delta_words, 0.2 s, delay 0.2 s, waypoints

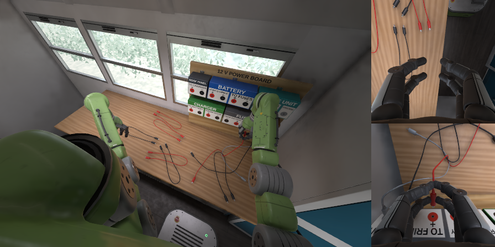R 339 601 417, 2 100 3, -93 0 38, 0, tips 18 -3 146, 18 6 148, -18 11 145, -18 -11 145. L -364 595 400, 0 100 0, -38 0 -92, 26, tips 18 21 147, 18 -21 147, -18 -21 147, -18 21 147. Base. Camera 817, 0 76 65, 100 0 0

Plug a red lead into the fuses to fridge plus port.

R right 5 down 2 away 10 tipaway 0t500540466i500447444m500449455r500552453 L near 1 tipaway 0 close 1t500499500i500500500m500500500r500500500 B500500500
